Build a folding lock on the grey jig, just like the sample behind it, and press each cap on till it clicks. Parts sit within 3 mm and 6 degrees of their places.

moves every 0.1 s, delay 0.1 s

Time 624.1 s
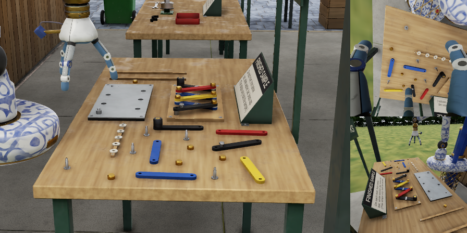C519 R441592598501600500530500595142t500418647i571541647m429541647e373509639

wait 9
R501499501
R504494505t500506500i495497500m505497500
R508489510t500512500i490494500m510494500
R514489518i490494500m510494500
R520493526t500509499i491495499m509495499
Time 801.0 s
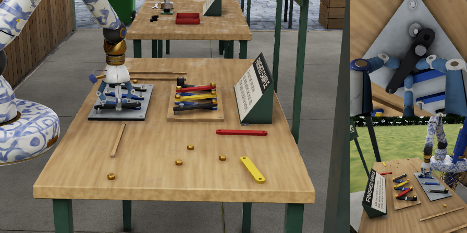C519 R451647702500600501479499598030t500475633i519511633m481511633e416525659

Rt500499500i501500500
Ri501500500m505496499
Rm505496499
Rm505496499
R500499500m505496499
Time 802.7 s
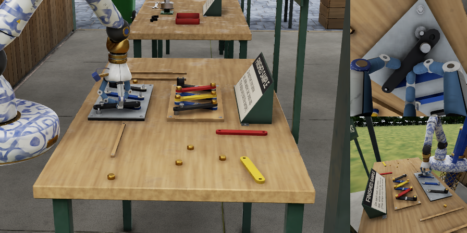C519 R451646701496600499469500595018t500475633i511512629m494508632e417526657

hold
hold
Rt500511494i500490498m508488492
hold
R501501498500500499500
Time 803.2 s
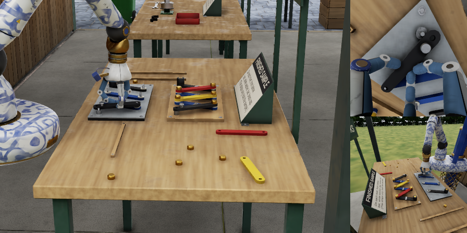C519 R451645701496600499468499595018t500476633i510512630m494508633e417526656

R501501499500501498500
R500500500501501498500i501489498
R500500501501501497500
R500500501
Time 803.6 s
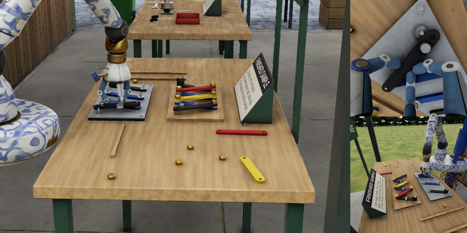C519 R451645701498600500469499595018t500475633i511511630m495508633e416526657

R500500501500501498500
R501501501t500511493i501490498m506488493
R501501500
R501502500
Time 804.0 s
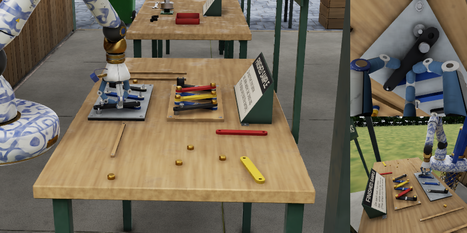C519 R451646702501600500471500596017t500475633i512510630m495508633e415525657

R500502499
hold
hold
hold
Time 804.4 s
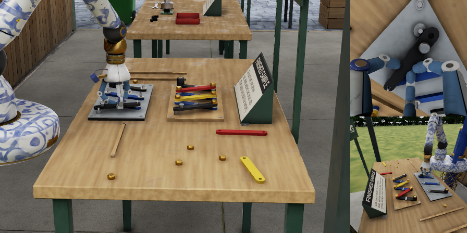C519 R451646702501600500471500596017t500475632i512510630m495508633e416525658

Rt500506497i500497499m504495496
Rt500500501i499500500m501500500
Rt500499500i501500500m499500500
Rt500498500i502500500m498500500
Rt500497499i503501500m498500499
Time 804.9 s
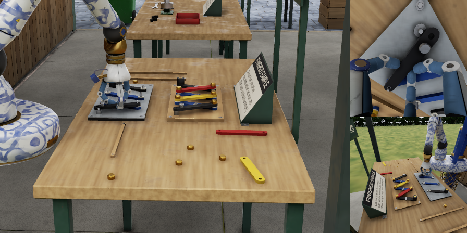C519 R451646702501600500470500596020t500474633i512511630m494510634e416525658

Rt500497499i504501500m497500499
R500500500t500493500i511503501m487504499
Rt500494502i515504502m479508498
Rt500497501i516504503m477508498
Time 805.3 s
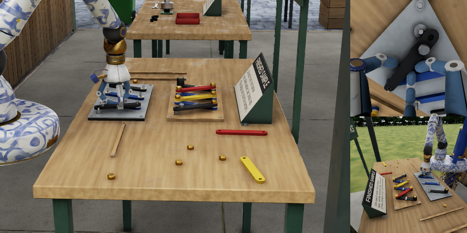C519 R451646702501600500470500596036t500468632i521514631m484513632e416525658

Rt500502500i507502502m488503500
Rt500504500i500500501m497499501
Rt500503500i497499500m503497501
hold
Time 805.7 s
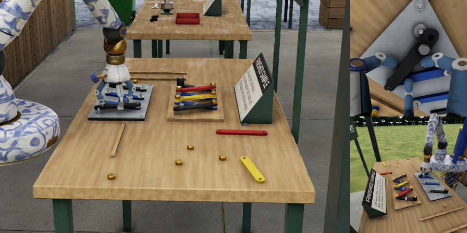C519 R451646702501600500470500595046t500470633i527515633m473516633e416525658

hold
hold
R500495500t500502500i497498500m503498500
R500491500
R499488500m502499500
